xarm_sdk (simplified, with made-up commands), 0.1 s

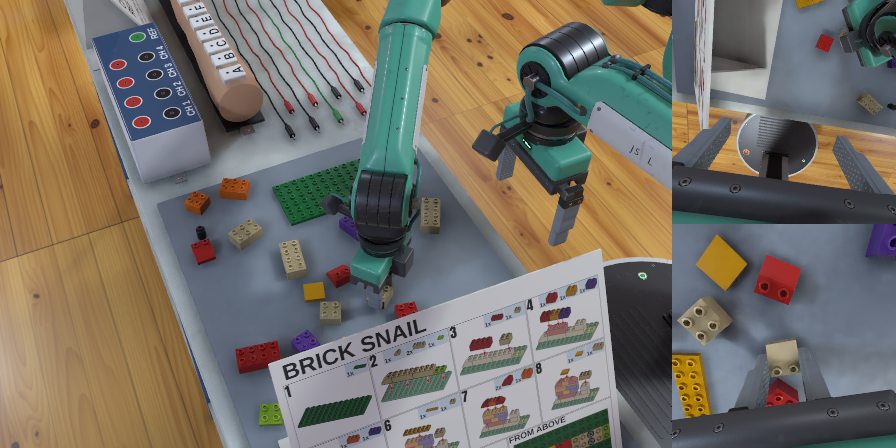R 663 -78 33, -1 0 -100, -78 -63 0, 31. L 522 49 298, 1 0 -100, 0 -100 0, 110. Base. Camera 981 574 1020, -24 -62 -75, -92 39 -3
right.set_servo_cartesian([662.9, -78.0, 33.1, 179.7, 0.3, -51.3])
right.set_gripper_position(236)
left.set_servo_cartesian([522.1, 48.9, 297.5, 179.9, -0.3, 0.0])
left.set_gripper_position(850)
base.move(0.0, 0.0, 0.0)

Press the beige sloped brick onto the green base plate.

right.set_servo_cartesian([662.7, -78.3, 48.0, 179.7, 0.4, -50.8])
right.set_gripper_position(162)
left.set_servo_cartesian([522.3, 49.0, 297.4, 180.0, -0.3, 0.0])
